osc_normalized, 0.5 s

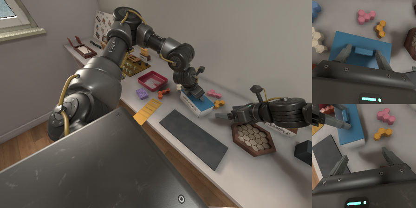R 565 96 101, 19 62 -76, 96 -29 0, 100. L 567 260 88, 60 -14 -79, -23 -97 0, 71. Base. Camera 100 61 521, 42 51 -75, 77 -64 0

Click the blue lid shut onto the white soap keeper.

[0.000, 0.000, 0.000, 0.000, 0.000, 0.000, -0.82, -0.091, 0.025, 0.287, 0.000, 0.000, 0.000, -0.29, 0.000, 0.000, 0.000]
